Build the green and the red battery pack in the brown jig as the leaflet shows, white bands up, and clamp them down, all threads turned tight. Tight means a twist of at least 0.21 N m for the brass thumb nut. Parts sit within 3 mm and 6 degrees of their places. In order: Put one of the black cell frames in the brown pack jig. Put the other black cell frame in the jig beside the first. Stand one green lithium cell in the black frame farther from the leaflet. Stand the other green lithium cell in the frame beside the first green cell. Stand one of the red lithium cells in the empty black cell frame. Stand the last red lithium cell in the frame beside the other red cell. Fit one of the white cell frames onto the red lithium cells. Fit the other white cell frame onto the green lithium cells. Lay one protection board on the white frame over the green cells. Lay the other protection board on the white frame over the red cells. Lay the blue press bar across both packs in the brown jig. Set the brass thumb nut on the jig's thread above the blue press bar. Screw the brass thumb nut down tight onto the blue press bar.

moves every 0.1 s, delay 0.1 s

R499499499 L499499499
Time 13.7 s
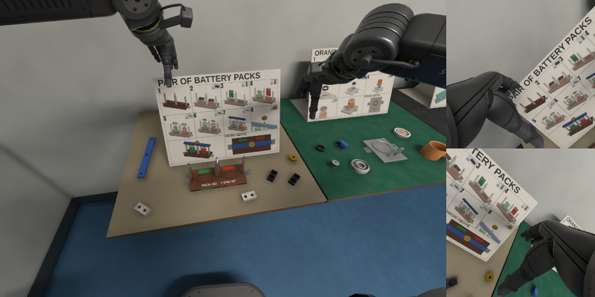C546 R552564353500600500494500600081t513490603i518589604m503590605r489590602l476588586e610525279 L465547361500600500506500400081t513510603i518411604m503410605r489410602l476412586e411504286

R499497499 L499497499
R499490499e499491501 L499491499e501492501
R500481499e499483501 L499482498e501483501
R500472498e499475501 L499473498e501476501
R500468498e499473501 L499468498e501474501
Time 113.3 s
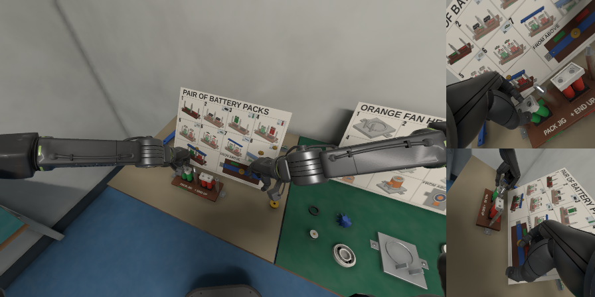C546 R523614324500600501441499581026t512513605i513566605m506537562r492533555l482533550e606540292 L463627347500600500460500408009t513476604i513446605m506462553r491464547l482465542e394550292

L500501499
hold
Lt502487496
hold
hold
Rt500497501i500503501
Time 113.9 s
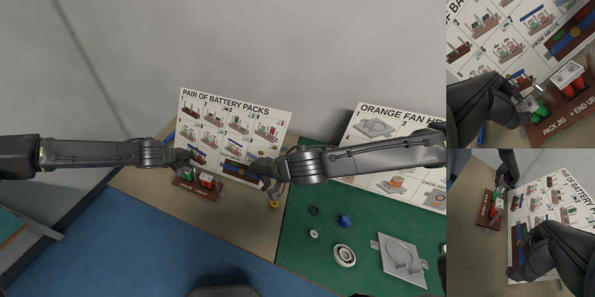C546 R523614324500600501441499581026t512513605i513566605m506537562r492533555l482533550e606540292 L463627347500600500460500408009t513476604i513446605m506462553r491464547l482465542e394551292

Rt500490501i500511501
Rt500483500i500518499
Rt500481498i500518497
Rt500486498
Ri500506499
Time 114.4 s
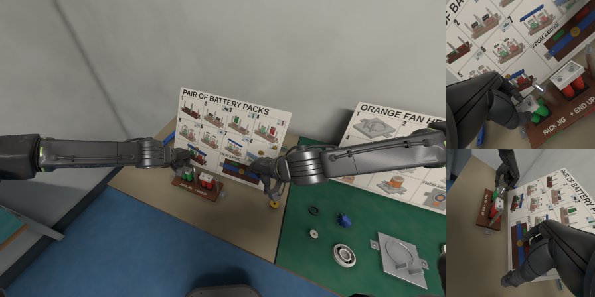C546 R523614324500600501441499581055t512494604i512585604m506537562r492533555l482533550e606540292 L463627347500600500460500408009t513476604i513446605m506462553r491464547l482465542e394551292

hold
hold
Lt501490497i502510497
Lt500497499i500503499
Lt500501500i500499500
Lt500501500i500499500
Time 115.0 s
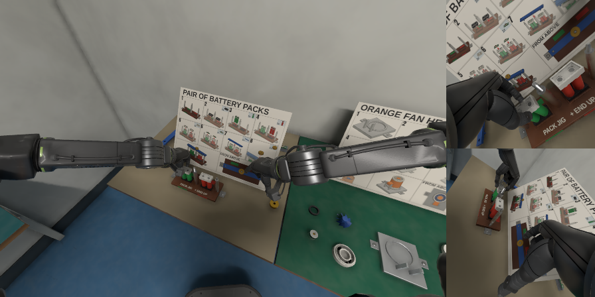C546 R523614324500600501441499581061t512490603i512589604m506537562r492533555l482533550e606540292 L463627347500600500460500408010t513476604i513446605m506462553r491464547l482465542e394551292

Lt500502500i500498500
Lt500502500i500498500
Lt500504500i500495500m500500501r500501501l500501501
Lm500501505l501502502
Lr500501505l500501503
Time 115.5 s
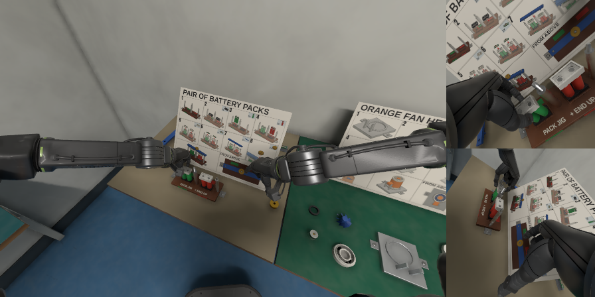C546 R523614324500600501441499581061t512490603i512589604m506537562r492533555l482533550e606540292 L463627347500600500460500408017t513481604i513440605m506463554r491465548l482466543e394551292

Lm500500505r500501504l501502504
R502500500t500507501i500497501 L499497499t500503500i500497500m500500505l500501505
R516502504498503500500t500510498i500492501e512508488 L496486500501502500500t500505500i500495500r500501503
R532505510497508501500t500513493i500487494e523516475 L491474501500505500500m499500503
R549507516495512501500t500513488i500486489e530520464 L481473504500511500500l501500501
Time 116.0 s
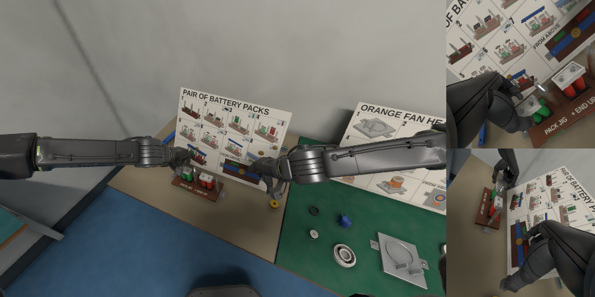C546 R528615326499600499444501583045t513501602i512579604m506537562r492533555l482533550e609543288 L462624347500600500458500409024t513485604i513435605m505463562r491467553l482467549e393549291

R559509520494515502500t500511489i500489487e530520459 L471479507500517500500m500500501r500500502l501500501
R563510524494516502500t501511493i501490492e524517462 L463486510500521500500e484487482
R563512528494518502500t501510497i501490497 L459488512500523500500e485495483
R560512533495520502500t501509499i501490500 L458489513500523500500
R557512538495522502500t501510499i501489500 L459489513501524500500
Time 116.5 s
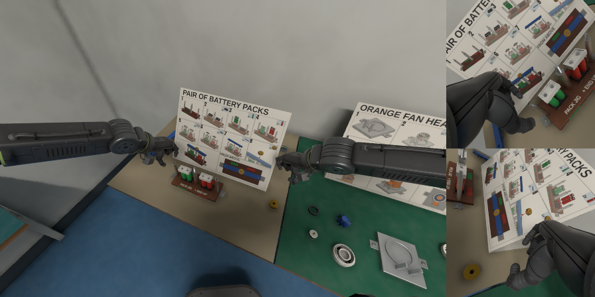C546 R550620335495599491462506592021t514516591i514563591m506537562r492533555l482533550e618549275 L449618351499600500437499422025t513486604i513434605m505463562r491467555l482467550e387543285

R551512541496524502500t501507500i501495500 L459490511501524499500
R546512544497524502500i501496500 L460490510500524499500
R539512547497525502500t499496500i500498499 L459490510500524499500
R534512548498525502500t499497499i500494498m500500499r500500499l500500499 L460490510500524500500
R530511549498525502500t500501500i500499500m500500501r500501500l500501500e480501532 L459490511501524500500
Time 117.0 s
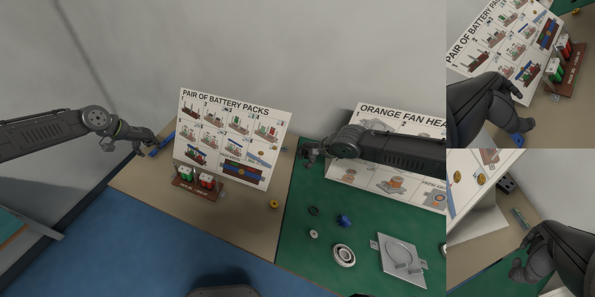C546 R572626355486598488499512599011t514521590i515553591m506537562r492533555l482533550e616551279 L430613357500600500413500451025t513486604i513434605m505463562r491467555l482467550e383551281

R528511549499525502500i500501501l500500501e478502534 L461490510500523500500
R528510549499525502500t501500500i500501501m500500501r500500501l500500501e475504535 L465491509500521500500
R526511550499525502500t500502499i500497499m500500499r500500499l500500499e471508536 L471492507500517500500e515503517
R518511552500523502500t500502500i500501500m499500500r500499500l500500499 L482494504500511501500e512499513
R505511553500521502500i500501500
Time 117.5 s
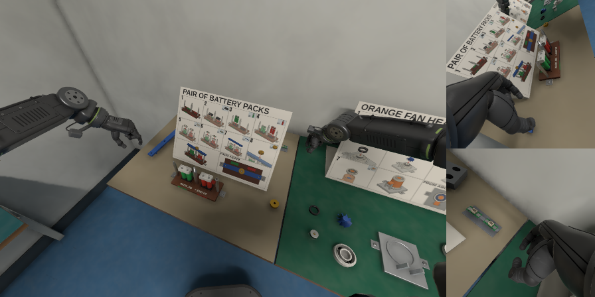C546 R584630377478597491533516593007t514525590i515552591m505537562r492534555l482533550e606552292 L416609361501600500403501478025t513486604i513434605m505463562r491467555l482467550e387553285

R479510545501512500500r500500501l500500501 L497499500500502501500
R457508533501503499500 L499500499
R450511520502497498500
R457514511502496498500
R474512504
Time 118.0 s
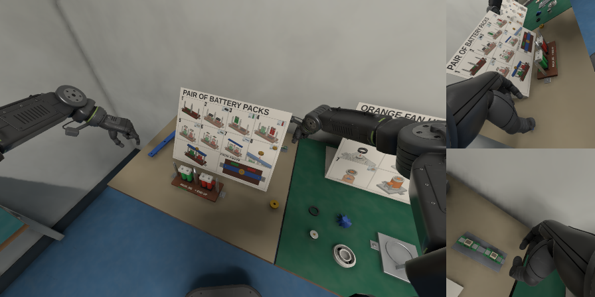C546 R572636391478597493540516590007t514526591i515553591m505537563r492534556l482533550e590559305 L415610361500600500402500479025t513486604i513434605m505463562r491467555l482467550e388553286

R487507501
hold
hold
hold
R499507498502500499500
R497514497505500498500
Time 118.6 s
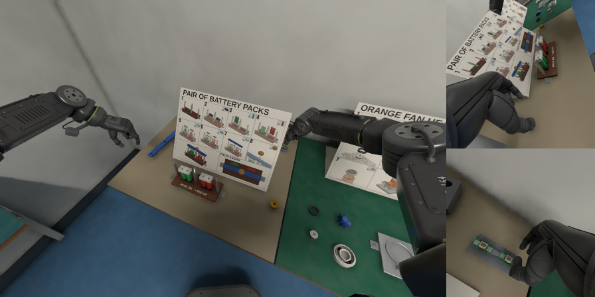C546 R568638391478597493539515591007t514526591i515553591m505537563r492534556l482533550e588560306 L415610361500600500402500479025t513486604i513434605m505463562r491467555l482467550e388553286

R496520497506500498500
R496519497e493508502
R497513498503501499500
hold
hold
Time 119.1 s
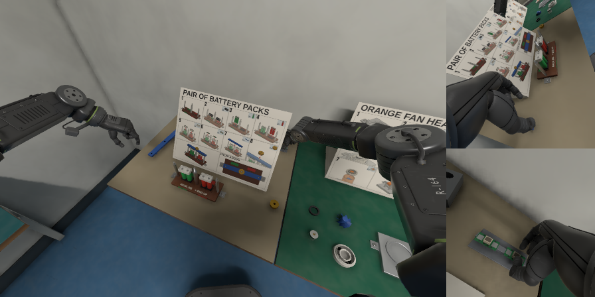C546 R567645391481598499540508591007t514526591i515553591m505537563r492534556l482533550e586562307 L415609361500600500402500479025t513486604i513434605m505463562r491467555l482467550e388553286

R500499498500500500500t500502500i500498500
Rt500504500i500496500
Rt500504500i500496500
Rt500503500i500495500
Rt500502500i500495500
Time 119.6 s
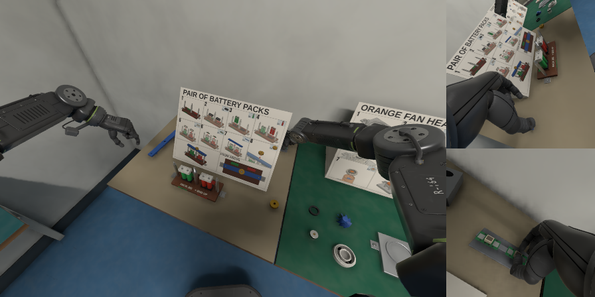C546 R567645391481598499540508591001t514529591i515550592m505537562r492534556l482533550e586562307 L415609361500600500402500479025t513486604i513434605m505463562r491467555l482467550e388553286

Rt500503500i501495500
Rt500499500i500499500
Rt501502498i501497498m501500499r500500498l500500499
R502498499m501500497l501500498
R509487498t500504498i500496498r500500497
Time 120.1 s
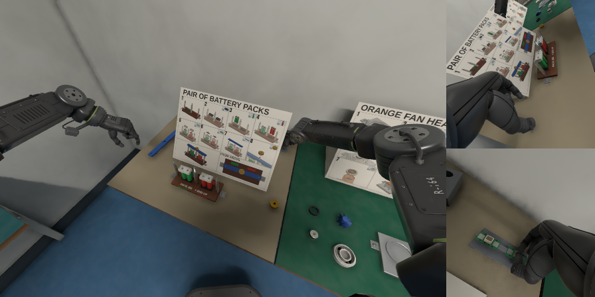C546 R567645391481598499540508591000t515529591i516547592m505537562r492534555l482533550e586562307 L415609361500600500402500479025t513486604i513434605m505463562r491467555l482467550e388553286

R519476496m500500497l501500498
R535472491m500500497r500500498l500500498
R549475485500499500500r500500498l500500498
R548478472500497499500m500500498l500500498e538482473
R535478459500494498500e542481466
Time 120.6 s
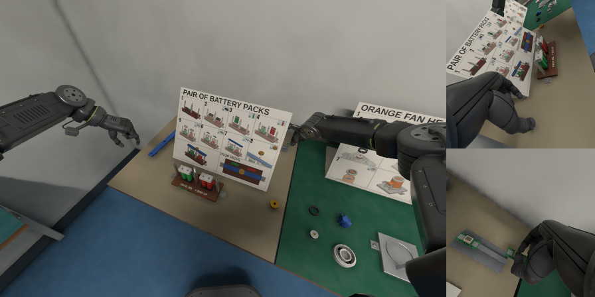C546 R579636388481598500540508591000t514530591i515547592m506537557r492534552l482533547e598556300 L415609361500600500402500479025t513486604i513434605m505463562r491467555l482467550e388553286

R511479447499492498500r500501499l500501499e542480460
R490481440499490498500e537486459
R476483438499489498500e530489461
R469484438499488498500e526496463
R466485439499489498500e521500467
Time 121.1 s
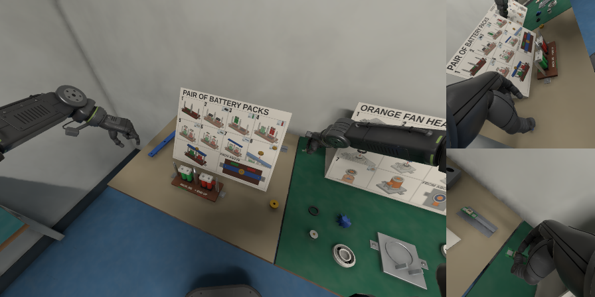C546 R580629366485599498528506596000t514530591i515547592m506537556r492534550l482534545e614550282 L415610361500600500402500479025t513486604i513434605m505463562r491467555l482467550e388553286

R463484442499491498500e517503472
R458484446499494498500
R453484450499496498500
R447485455499499498500
R443485460499502498500
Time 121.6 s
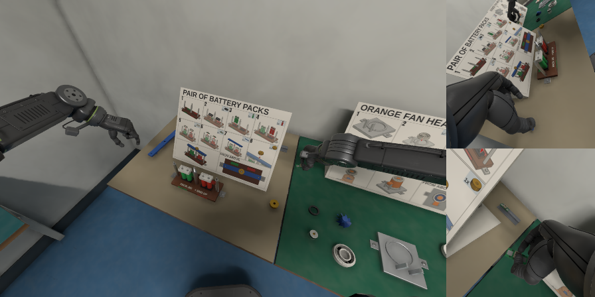C546 R566622345489599496519506598000t514530591i515547592m506537556r492534550l482534545e618551274 L415609361500600500402500479025t513486604i513434605m505463562r491467555l482467550e388553287

R439486466499505498500e476491540
R436486470500507498500e464486553
R435487474500508499500e449478561
R434487476500508499500e436469563
R433488482499508498500e421460561
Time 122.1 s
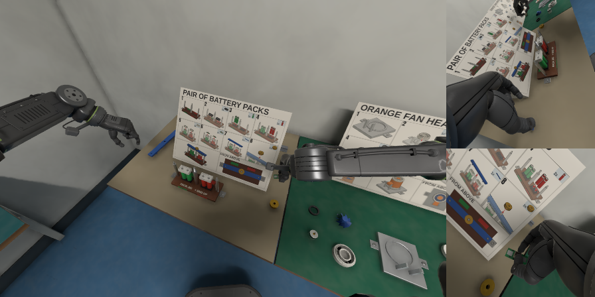C546 R540616331491600497526505596000t514530591i515547592m506537556r492534550l482534545e608547290 L415609361500600500402500479025t513486604i513434605m505463562r491467555l482467550e388553286

R433489488499508498500e410456552
R432491497499507498500e404457540
R432493504500506498500e404459526
R433495513500505499500e408466514
R435498519500504499500e420482507
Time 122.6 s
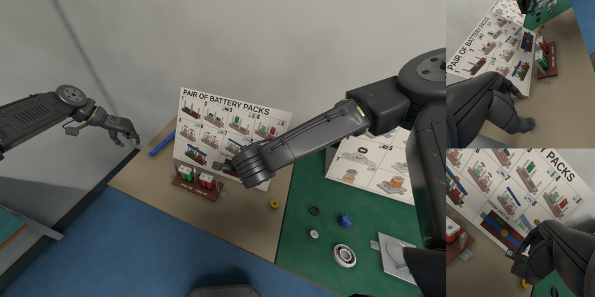C546 R512612327494600497537505593000t514530591i515547592m506537556r492534550l482534545e572530311 L415610361500600500402500479025t513486604i513434605m505463562r491467555l482467550e388553286

R437499524500503499500e431497504
R437499526500503499500e436506501
R437499527500503500500e444519502
R437501527500503500500e452535503
R441509526500502500500e456548503
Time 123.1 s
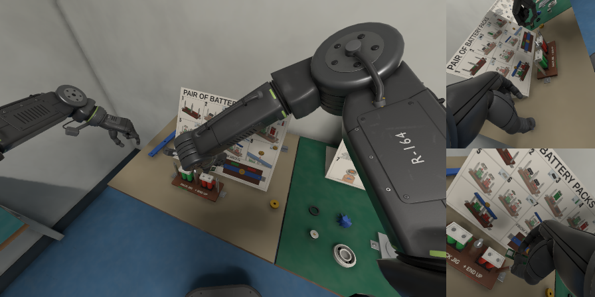C546 R484612337496600497543505590000t514530591i515547592m506537556r492534550l482534545e540527313 L415610361500600500402500479025t513486604i513434605m505463562r491467555l482467550e388553286

R448520524501502500500e455552499
R464531517501502500500e464550497
R480536510e476545497
R493527503
R500515501
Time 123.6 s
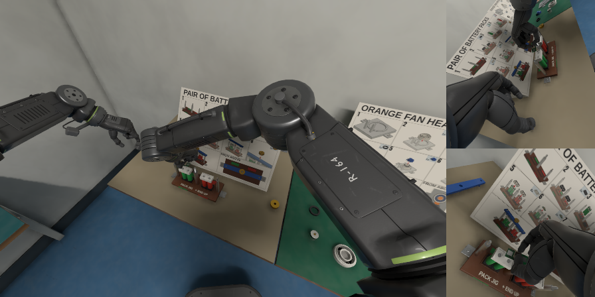C546 R464622347497600496546505589000t514530591i515547592m506537556r492534550l482534545e523549312 L415610361500600500402500479025t513486604i513434605m505463562r491467555l482467550e389553286

Rt502504499r500501499
hold
hold
hold
hold
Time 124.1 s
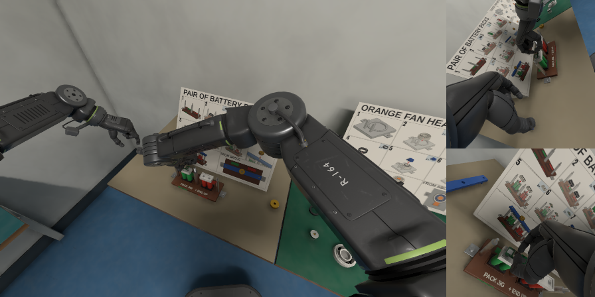C546 R464624347497600497546504589000t515530591i515547592m506537556r492535550l482534545e523550313 L415609361500600500402500479025t513486604i513434605m505463562r491467555l482467550e388553286

hold
R502499499
hold
R502499499
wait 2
R501500499499497500500
R501500499498493501500e508507504
R501500499496489502500e515511505 Le502503502
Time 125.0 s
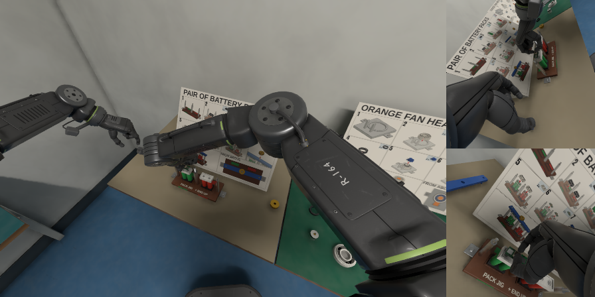C546 R464624347497600496544505590000t516529591i515547592m506537556r492535550l482534545e524550313 L415609361500600500402500479025t513486604i513434605m505463562r491467555l482467550e388553286

R501500500496486503500t500504497e520514506
R501499500497488502500e518514504
R501500500
R501501499499497501500e505512501
R501503499e503512500
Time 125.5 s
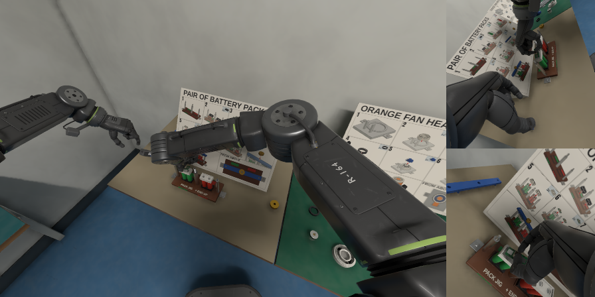C546 R464626347495600491530510595000t515529591i515547592m506537556r492535550l482534545e530556315 L415611361500600500402500479025t513486604i513434605m505463562r491467555l482467550e388554286

R501504499e502512500
R500503499
R501504499
R502503498
R503503498
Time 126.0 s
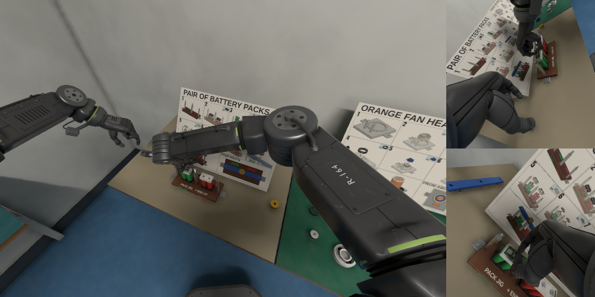C546 R463627347495599491529510595000t515529590i515547592m506537556r492535550l482534545e531558315 L415610361500600500402500479025t513486604i513434605m505463562r491467555l482467550e388553286

hold
R503501499
R502500499
Rt499504499
R501500498
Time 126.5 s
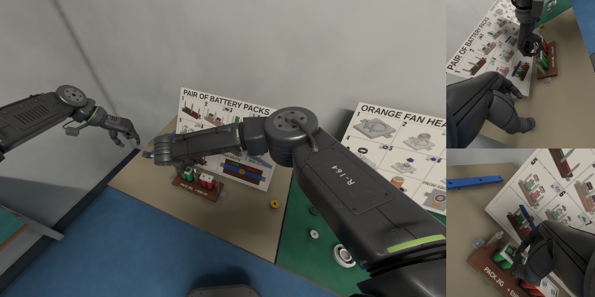C546 R464627347495599491529510595000t515529590i515547592m506537556r492535550l482534545e532558315 L415610361500600500402500479025t513486604i513434605m505463562r491467555l482467550e388553286

hold
R501500499
hold
hold
Rt500503498i500498499
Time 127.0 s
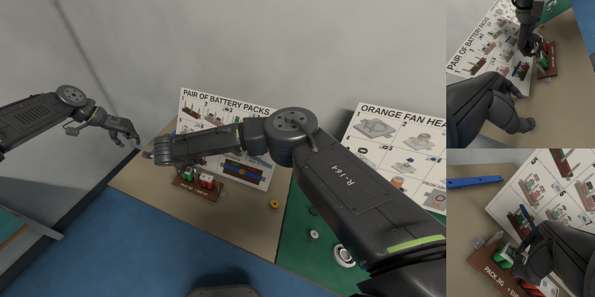C546 R464628347495599491530510595000t515529591i515547592m506537556r492535550l482534545e532558315 L415610361500600500402500479025t513486604i513434605m505463562r491467555l482467550e388553286

Rt500501500i500499500
Rt500499500i500501500
Rt500498500
Rt500497500i500503500
Rt500495500i499507500m500500503r500500502l500500501
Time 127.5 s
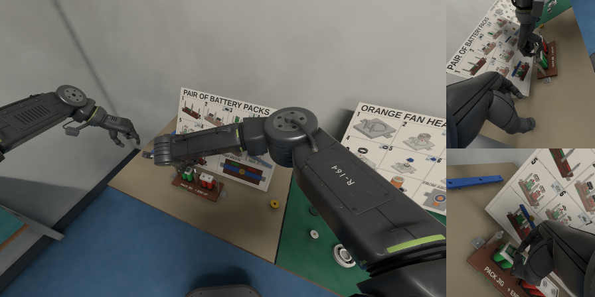C546 R464628347495599491529510595001t514528591i515547592m506537556r492535550l482534545e532559315 L415610361500600500402500479025t513486604i513434605m505463562r491467555l482467550e388553286

Rt500497500i499506500m500500504l500499502
Rm500500504r499500503l500499503
R502496499t500500499m500500503l500499503
R503482498e503485501
R508468496r500500501e507471504
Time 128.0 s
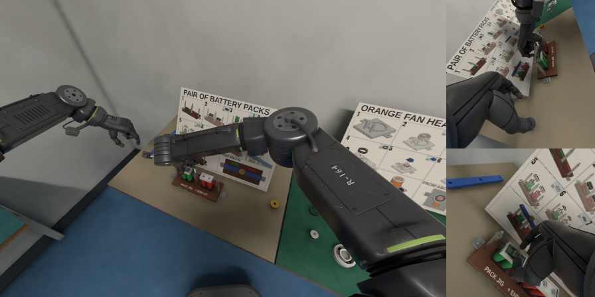C546 R464627347495599491529510595008t514525591i515554592m506536561r491535553l482533549e532557315 L415610361500600500402500479025t513486604i513434605m505463562r491467555l482467550e388553286

R524462492500499500500r500500501l501500501e521457505
R542467486500498500500e534448504
R557477482500497499500r500499501e542443500
R566488479m500500501e546449496
R569495478499498499500e550461493
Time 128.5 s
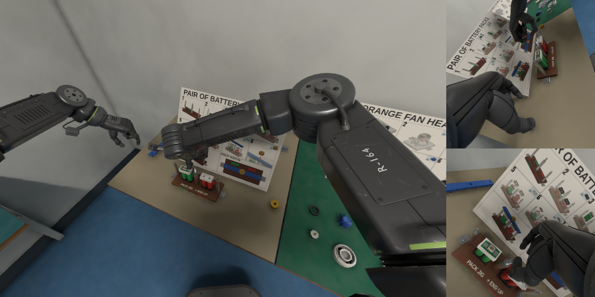C546 R478615342495600492527509596008t514525590i515554592m506536562r491535554l482533550e546536316 L415610361500600500402500479025t513486604i513434605m505463562r491467555l482467550e388553286

R570498478498498499500r500499501e554471491
R570499479498497499500e558481489
R571500481499497500500e562486485
R572501484499497501500e567493480
R572503488499497502500
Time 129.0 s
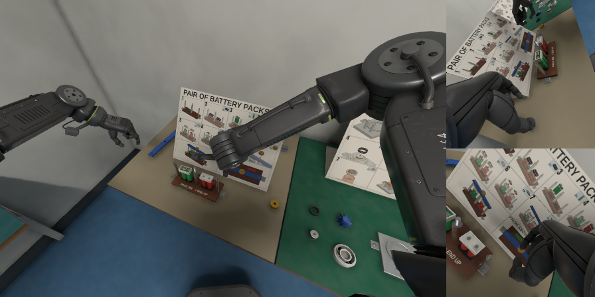C546 R504614335495600491524510597008t514525590i515554592m506536562r491534555l482533550e565528312 L415610361500600500402500479025t513486604i513434605m505463562r491467555l482467550e388553286

R572505492499497504500e583516466
R572507496499496505500e590533455
R572508501499496506500e589546443
R572510506499497507500e579548434
R571510512499498508500e563544432
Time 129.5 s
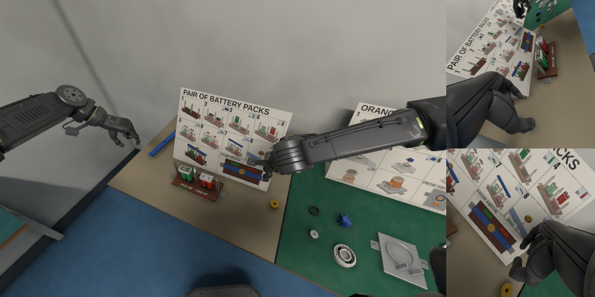C546 R536616333488599490517512598008t514525590i515554592m506536562r491534556l482533550e607540290 L415609361500600500402500479025t513486604i513434605m505463562r491467555l482467550e388553286

R569511519499499508500e544532441
R564512530499500508500e526521459
R557514539499502509500e511511480 L500500499
R547514549500504509500e499504502
R539513556500506509500
